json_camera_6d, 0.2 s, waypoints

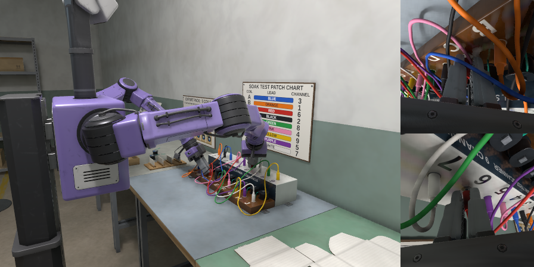R 215 124 1148, 7 67 74, -99 -1 10, 10. L 31 167 1250, 54 84 -9, 43 -19 88, 10. Base. Camera 462, -1 -98 -20
{"right": {"position": [0.215, 0.124, 1.148], "rotation": [-0.072, 0.741, -0.667, -0.995, -0.006, 0.101], "gripper": 0.010}, "left": {"position": [0.031, 0.167, 1.250], "rotation": [-0.722, 0.517, 0.459, 0.428, -0.187, 0.884], "gripper": 0.010}, "base": [0.000, 0.000, 0.000]}

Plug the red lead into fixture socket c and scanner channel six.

{"right": {"position": [0.215, 0.143, 1.152], "rotation": [-0.075, 0.724, -0.686, -0.995, -0.013, 0.096], "gripper": 0.000}, "left": {"position": [0.031, 0.185, 1.253], "rotation": [-0.726, 0.510, 0.460, 0.430, -0.185, 0.884], "gripper": 0.000}, "base": [0.000, 0.000, 0.000]}
